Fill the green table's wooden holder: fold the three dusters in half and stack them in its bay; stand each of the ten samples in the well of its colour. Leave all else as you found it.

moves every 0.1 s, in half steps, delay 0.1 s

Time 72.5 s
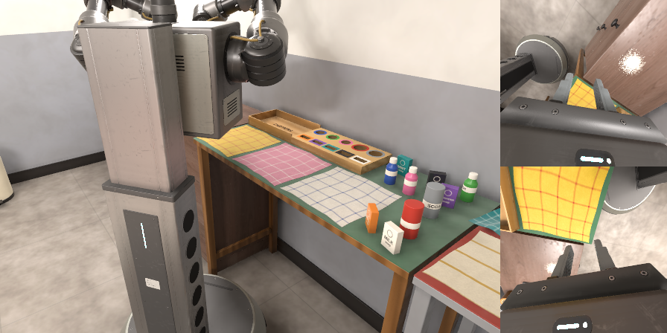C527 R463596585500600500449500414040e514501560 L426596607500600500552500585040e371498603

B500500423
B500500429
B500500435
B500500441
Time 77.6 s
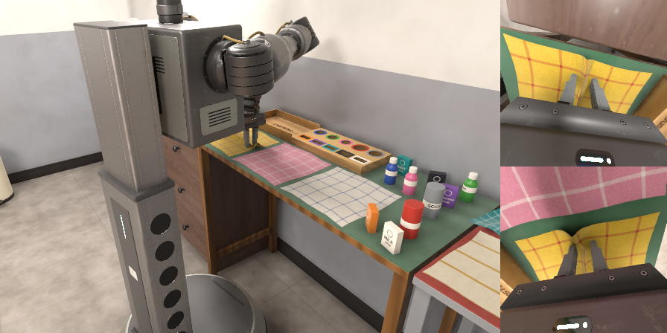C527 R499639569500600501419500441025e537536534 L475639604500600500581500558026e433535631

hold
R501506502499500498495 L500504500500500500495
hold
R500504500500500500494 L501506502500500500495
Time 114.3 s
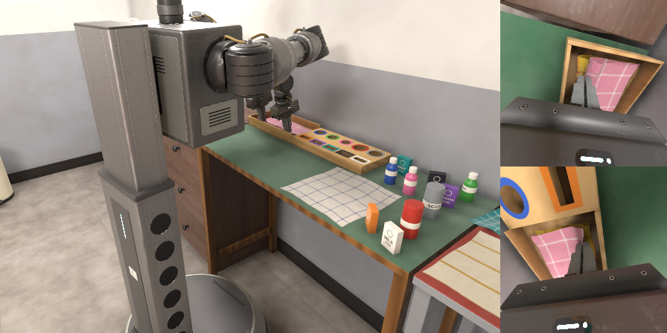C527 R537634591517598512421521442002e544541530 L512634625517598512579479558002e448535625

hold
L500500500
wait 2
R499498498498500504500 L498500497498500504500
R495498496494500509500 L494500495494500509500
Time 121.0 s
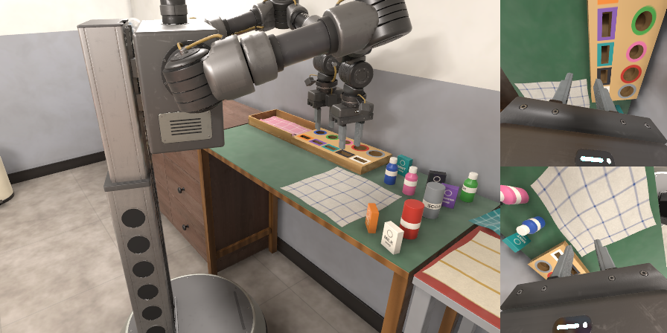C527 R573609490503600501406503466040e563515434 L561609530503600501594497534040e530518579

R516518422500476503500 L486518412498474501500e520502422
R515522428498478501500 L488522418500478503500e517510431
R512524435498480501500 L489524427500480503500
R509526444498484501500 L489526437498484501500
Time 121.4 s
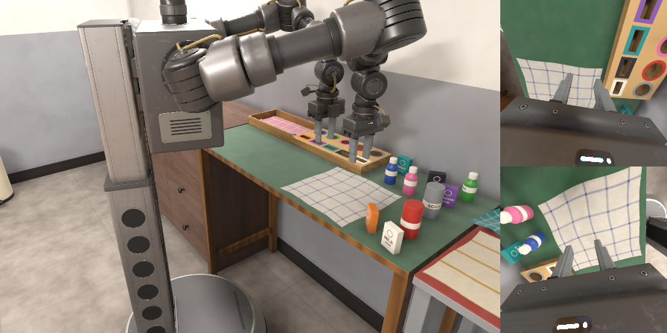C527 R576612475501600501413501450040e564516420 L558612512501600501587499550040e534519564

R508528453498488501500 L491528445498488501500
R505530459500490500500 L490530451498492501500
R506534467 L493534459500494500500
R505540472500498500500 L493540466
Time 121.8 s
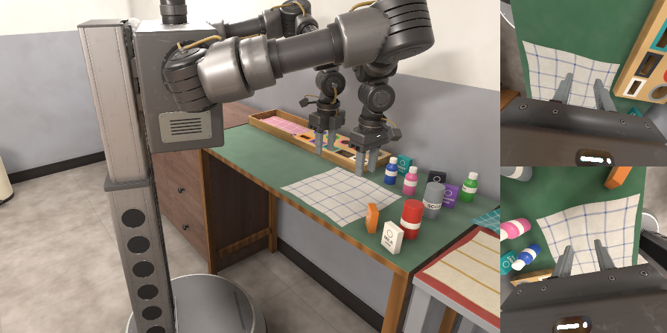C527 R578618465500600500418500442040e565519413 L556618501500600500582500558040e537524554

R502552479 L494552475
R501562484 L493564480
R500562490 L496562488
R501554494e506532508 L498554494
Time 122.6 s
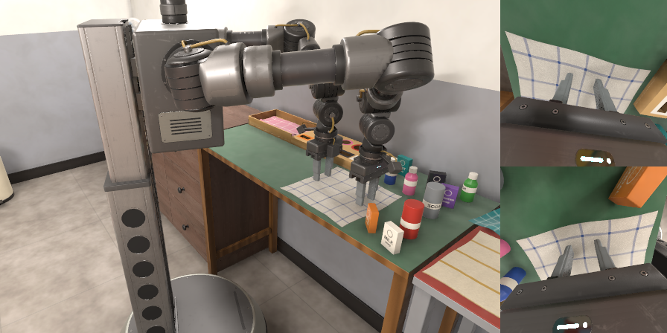C527 R578637459500600500419500442040e567531411 L555637495500600500581500559040e538539546

hold
hold
hold
hold
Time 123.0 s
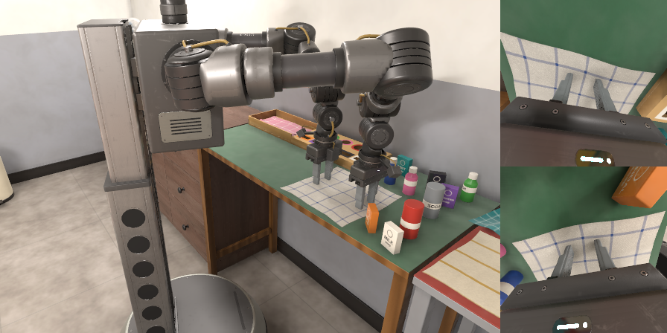C527 R579639460500600500419500442040e567533411 L555639495500600500581500559040e538541546

hold
hold
R498498501
hold
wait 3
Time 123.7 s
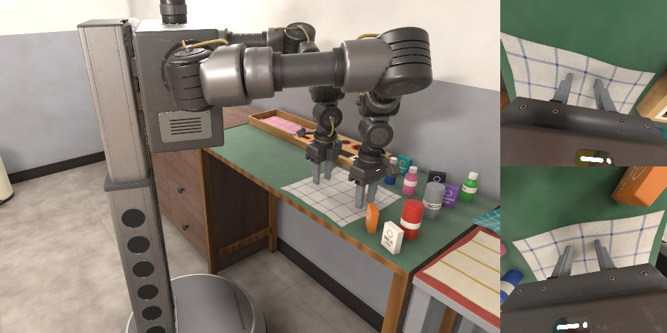C527 R578639460500600500419500442040e567533411 L555639495500600500581500559040e538541546

R500502500 L500502500
R500504500 L500504500
R500506500 L500506500
R500506500 L500506500
R500508500 L500508500
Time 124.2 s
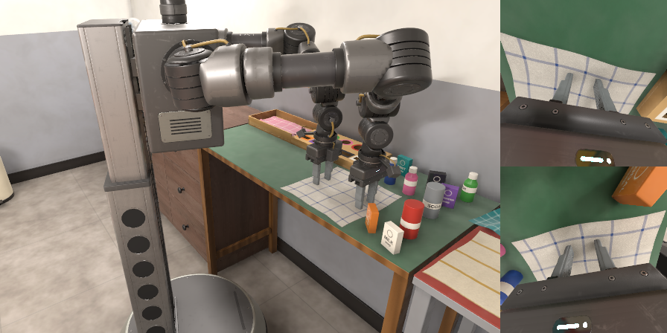C527 R578639460500600500419500442040e567533412 L555639495500600500581500559040e538541546

L500506500
R500506500
R500506500500500500495 L500506500500500500495
hold
hold
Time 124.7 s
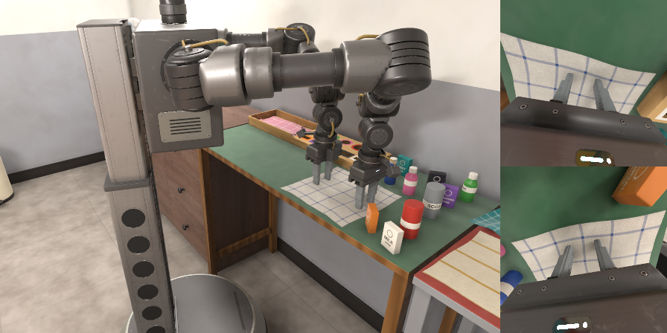C527 R578639460500600500419500442040e567533412 L555639495500600500581500559035e538541546

hold
R500506500501500502495 L501506502500500500495
hold
R500506500500500500494 L501504502500500500494
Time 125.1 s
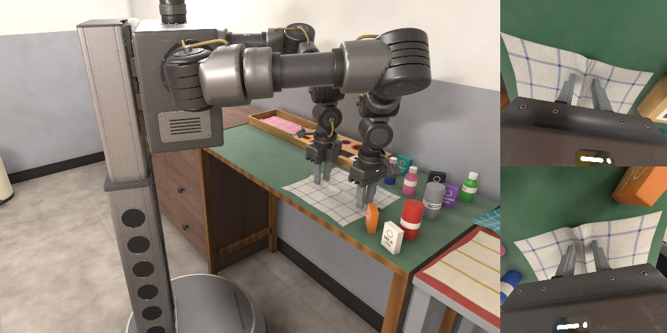C527 R578639460500600500419500442031e567534412 L555639495500600500581500559031e538541546

hold
R500506500500500500495 L501506502500500500495
hold
R500506500500500500494 L500506500500500500495
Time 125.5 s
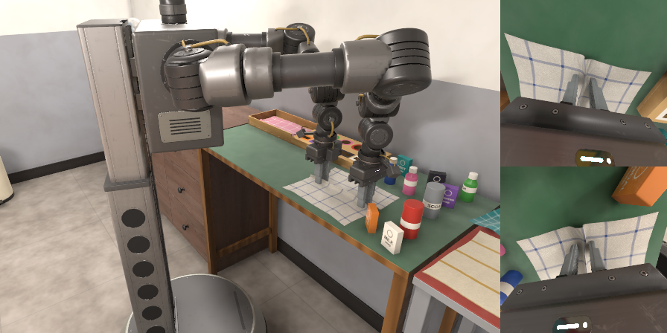C527 R578639460500600500419500442020e567534411 L555639495500600500581500559020e538541546

hold
R500506500500500500495 L500506500500500500495
hold
L501506502501500502497
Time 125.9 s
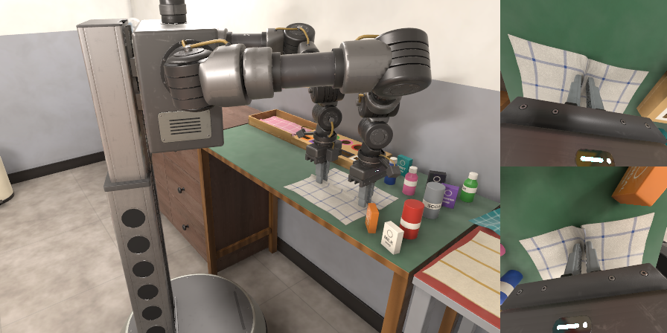C527 R578639460500600500419500442010e567534412 L555639495500600500581500559011e538541546

hold
R500506500500500500497 L501504502500500500497
L501506502
R502506499500500500495
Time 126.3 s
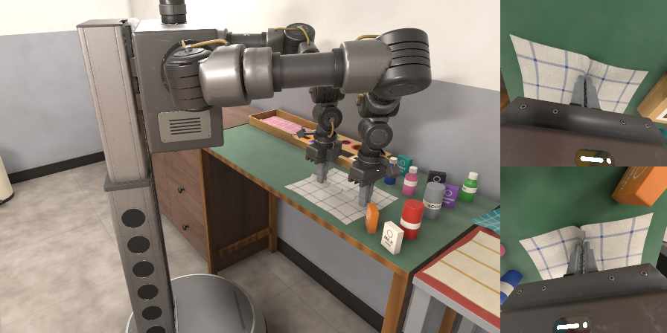C527 R578639460501600500419501442005e567534412 L554639495500600500581500559002e538541546

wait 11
L501508502
hold
R503508500 L501506502
hold
hold
R502506499
hold
hold
L501508502
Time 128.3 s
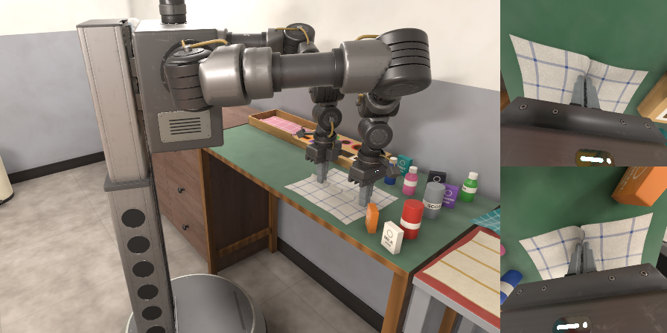C527 R578639460500600500419500442002e567534411 L554639495500600500581500559002e538541546

hold
L501506502
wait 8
L501508502
hold
L501506502
R503508500
hold
hold
R502506499
hold
L501508502
hold
L501506502
hold
hold
hold
hold
hold
hold
hold
L501508502
R502508499
L501506502
hold
hold
R502498499 L501496502
R502486499500500503500 L501486502
R503470500 L501468502
R500454500 L498454501501500502500
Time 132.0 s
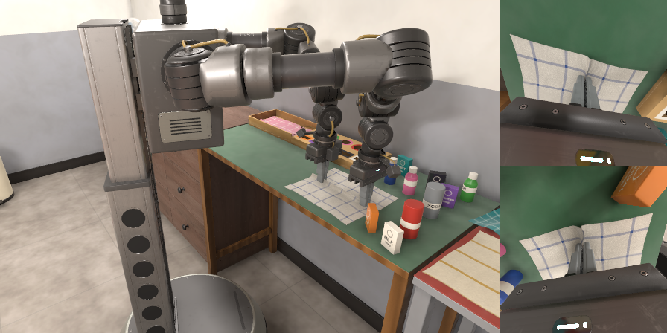C527 R579638460500600500419500442002e567533411 L555638495500600500581500559002e538541546

R498446501 L498446501
R499444498 L499444498
R500444500498498501500 L500444500
R501442502 L500442500
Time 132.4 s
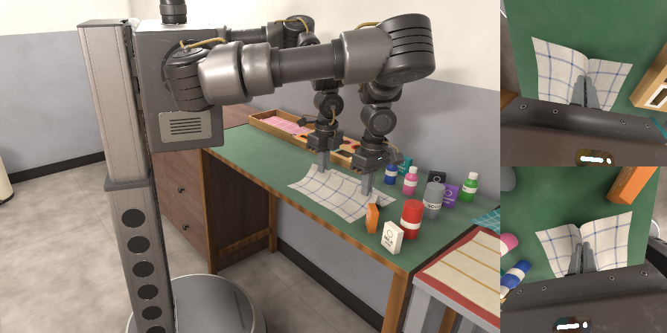C527 R579629460500600500419500441002e566527409 L555629495500600500581500559002e538534547

R501436502 L500436503
R500432503e487448495 L500430503e491444504
R500432503 L500432503e488438501
R498438501500500500500 L500438503e486436498
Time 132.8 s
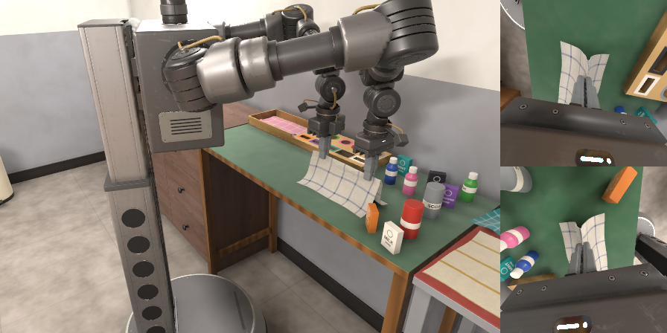C527 R579617460499600500419499441002e564518408 L555617495500600500581500559002e537525549

R500450503 L498450504e487446502
R498462504 L499462506
R497474510500502500500 L501472512500502500500
R497476517499504498500 L501478519500504500500
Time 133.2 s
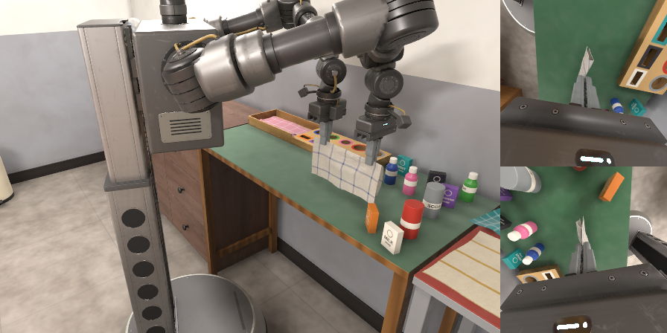C527 R578607460499600500419499441002e562511408 L555606495500600500581500559002e535515549

R493480525499506498500 L501480529502506499500
R492480530500510497500 L499480537502508499500
R489482537502512499500 L501480546500512497500
R487482544500512497500 L503482552500514497500
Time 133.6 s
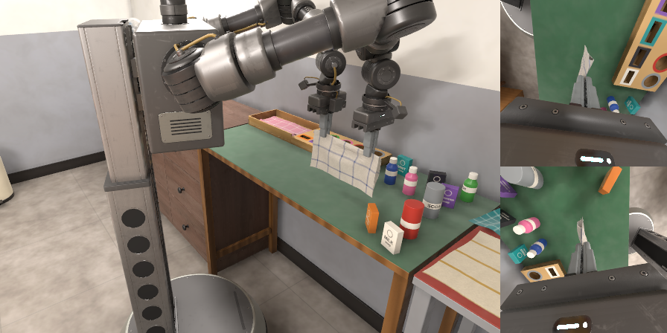C527 R578602465500600500417500444002e561508411 L555602500500600501583499556002e533511554

R486484552500514497500 L505484563502514496500
R485484558502516496500 L505484570502516496500
R481486563502520496500 L505486575502518496500e480478561
R479488567501522494500 L505488580502522496500e476478566
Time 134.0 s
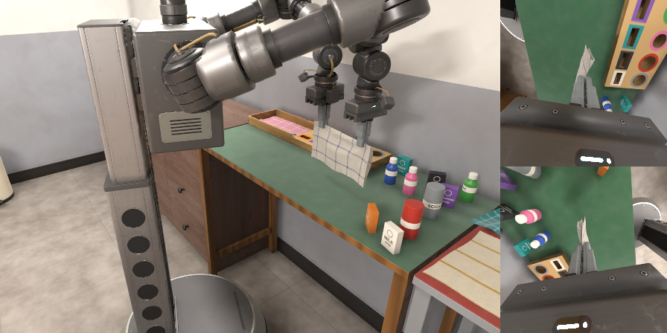C527 R575599474502600501412502452002e561507418 L556599512503600501588497547002e531508564

R477488575501522494500 L505488587504522495500
R476490581503524493500e491492573 L507490593503524493500
R474492587503526493500 L508492597503526493500
R472494591503526493500 L510492601503528493500
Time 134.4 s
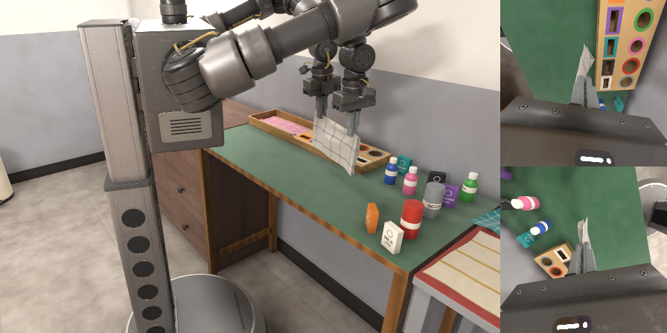C527 R570597490507600501405507468002e560505435 L557596530507600502594492532002e524504581

R471494597503528493500 L509494606503528493500
R471496597503528493500 L509496606503528493500e454496577
R474498585504524495500 L508498590504524495500
R479498564504518495500e472494564 L507496569502518496500
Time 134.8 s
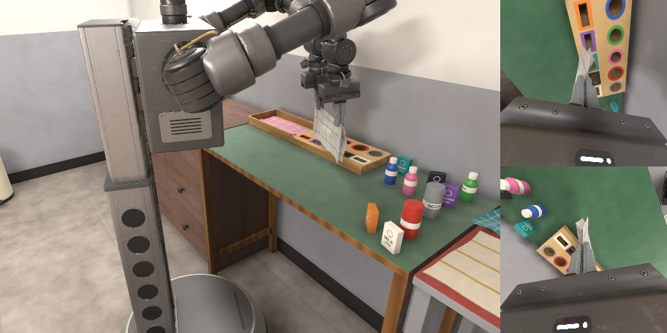C527 R565596509511599501402511486002e556507452 L559595550512599501598488513002e516504596

R490498534502512496500e479488537 L504498537502510499500
L501498512502504499500
L500500500
hold
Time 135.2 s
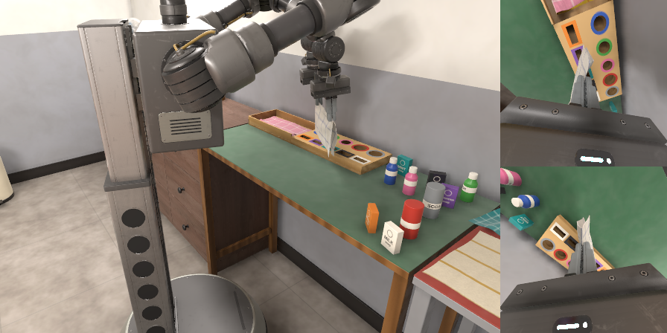C527 R563595515513599501401513493002e553505457 L560595557513599501599487507002e514504600

hold
hold
B500500501
B500500507
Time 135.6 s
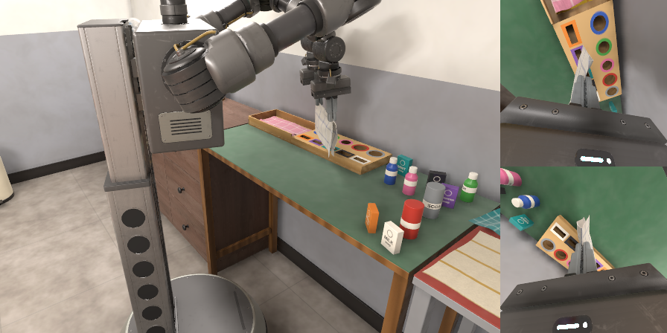C527 R563595515513599501401513493002e553505457 L560595557513599502599486507002e514504600

B500500520
R498500501 B500500535
L496500505 B500500549
B500500559
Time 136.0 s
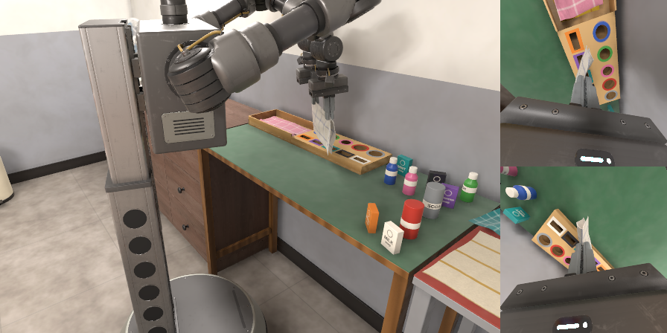C527 R562595521513599502402513488002e555505463 L556595563513599503598487512002e507504603

R498500504 B500500568
L498498501 B500500572
B500500575
R499498498500498500500 B500500574
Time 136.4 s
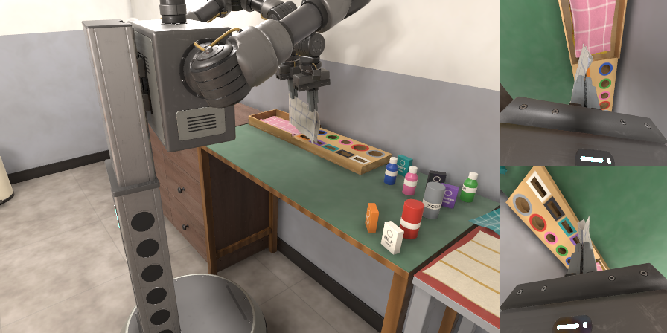C527 R551596544513599504406513469002e556505485 L538595584513599505594487531002e482504614

B500500572
B500500566
B500500557
B500500545
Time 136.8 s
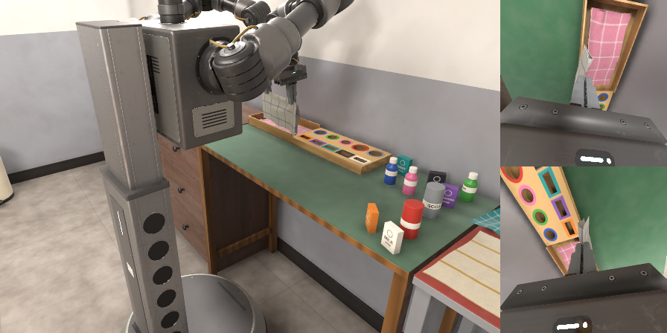C527 R535595566511599506415513449002e552505509 L514595602511599507586486550002e454504620

B500500531
R503500498 L503500498 B500500517
R505500497 L505500497
hold
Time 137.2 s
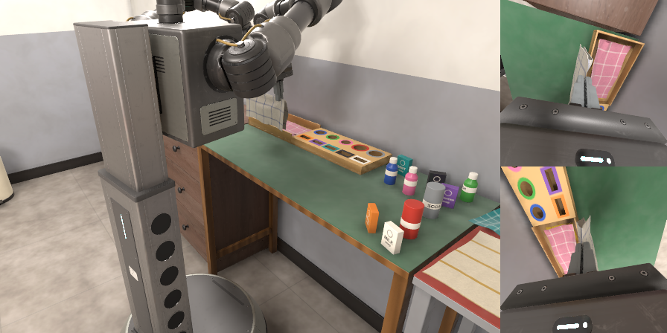C527 R526595575511599508420513441002e549505520 L501595609511599508580486558002e439504620

hold
hold
hold
hold
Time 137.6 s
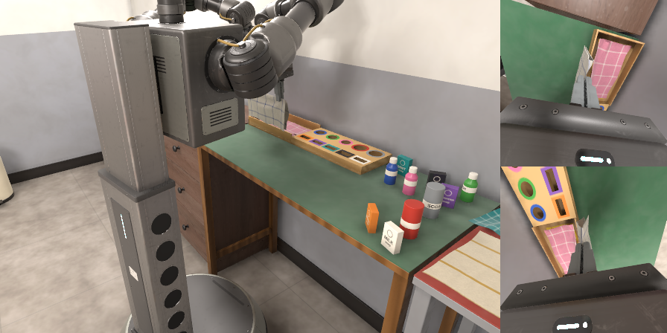C527 R527595575511599508420513441002e549505520 L502595609511599509580486558002e440504620

R507498510502500499500 L507498510502500499500
R515498521504500495500 L513498522504500495500
R524496537506500491500 L522498538504500492500
R529496548507500490500 L529498548507500490500
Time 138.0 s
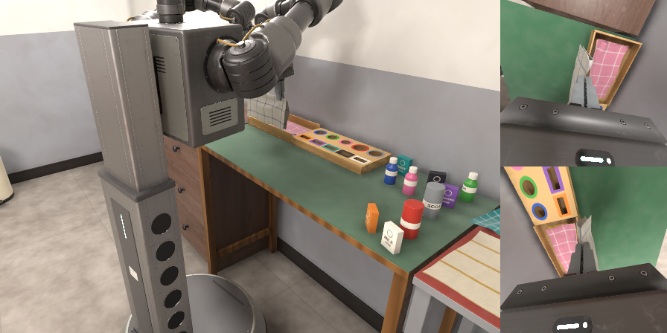C527 R528595576512599509420515441002e548505521 L503595610512599510580485558002e440504620

R535496553509502489500 L535498553508500487500
R539498551511502487500 L539498551508500487500
R542498546510500486500 L542498549510500486500
R543498543510500486500 L544498545511500487500
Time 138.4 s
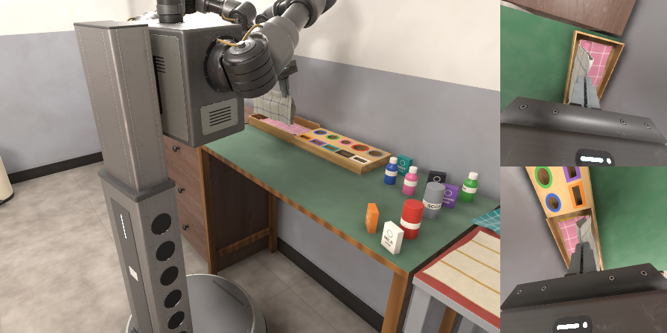C527 R534595586519597514421523443002e545507524 L509595620519597514579477557002e439506621

R545502542511500485500 L547502542512500486500e513508498
R546506541511500485500 L546504541511500485500
R549510541511500485500 L548508540511500485500
R548512540511500485500e490514510 L547512538511500485500
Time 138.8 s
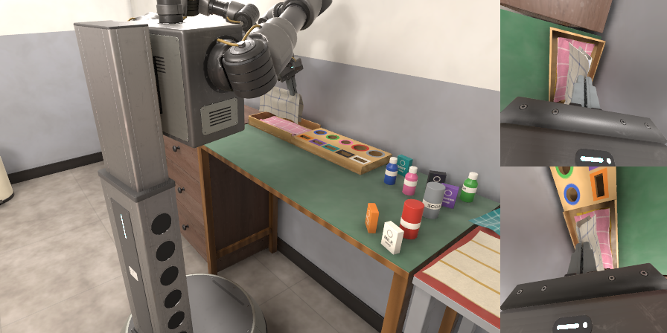C527 R543595594528594520424534445002e542509526 L518595628528594520576466555002e442509621

R540512533511500487500 L540512533511500487500
R531508522509500489500 L532508524507500490500
R517504510 L518504512505500494500
hold
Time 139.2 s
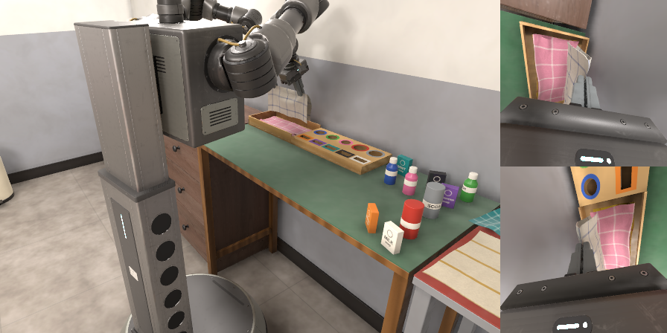C527 R551597601536590526427544447002e540512528 L526597635535590526573456553002e444513622

hold
hold
hold
hold
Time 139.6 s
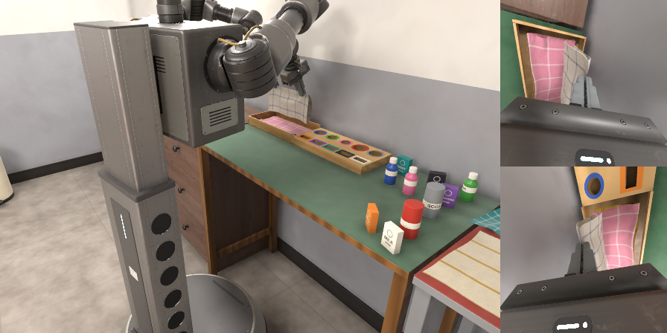C527 R552597601537589527428545448002e541512528 L527598635537589527572455552002e445513622

hold
R500500500 L500500500
R504504502 L501504502
R506510505502500499500 L505510504500500497500
